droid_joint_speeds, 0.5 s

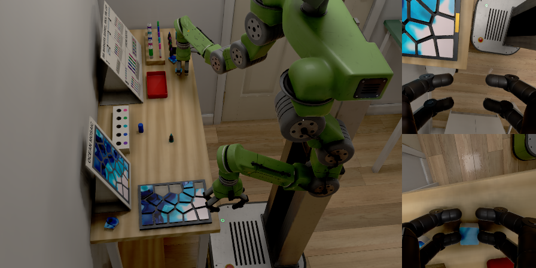R joints 62 24 10 58 144 112 -1, 317 -637 8, 0 0 -100, 12 99 0, 16, tips 18 -16 131, 18 16 131, -18 19 132, -18 -19 132. L joints -2 -45 29 134 109 160 118, 235 191 126, 0 0 -100, -99 -11 0, 40, tips 19 28 131, 18 -28 130, -18 -28 131, -18 28 130. Torso joints 774. Base. Camera 430 900 1302, -9 -65 -75, -99 9 4

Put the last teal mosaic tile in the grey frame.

[0.00, -0.04, 0.05, 0.05, -0.04, 0.08, -0.04, 0.71, 0.000, -0.017, 0.001, 0.000, 0.016, 0.000, 0.000, 0.026, 0.003, 0.000, -0.028, 0.004, 0.01, 0.00, 0.00, 0.00, 0.00, 0.00, 0.00, 0.68, 0.000, 0.000, 0.000, 0.000, 0.000, 0.000, 0.000, 0.000, 0.000, 0.000, 0.000, 0.000, 0.000, 0.000, 0.000, 0.000]
